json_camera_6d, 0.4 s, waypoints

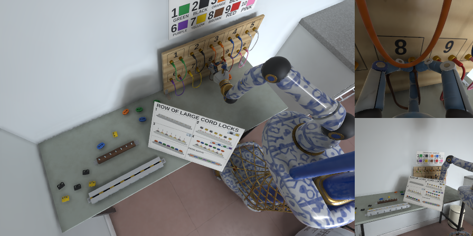R 225 -324 1118, -24 -84 48, 88 2 47, 6, tips 0 -11 131, 10 7 131, -10 5 131. Base. Camera 1016, 4 -41 -91
{"arm": {"position": [0.225, -0.324, 1.118], "rotation": [0.410, -0.536, -0.738, 0.880, 0.019, 0.475], "gripper": 0.006, "thumb": [0.000, -0.011, 0.131], "index": [0.010, 0.007, 0.131], "middle": [-0.010, 0.005, 0.131]}, "base": [0.000, 0.000, 0.000]}

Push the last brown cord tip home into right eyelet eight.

{"arm": {"position": [0.225, -0.329, 1.123], "rotation": [0.409, -0.538, -0.738, 0.881, 0.023, 0.472], "gripper": 0.007, "thumb": [0.000, -0.012, 0.131], "index": [0.011, 0.007, 0.132], "middle": [-0.011, 0.005, 0.131]}, "base": [0.001, 0.000, -0.001]}
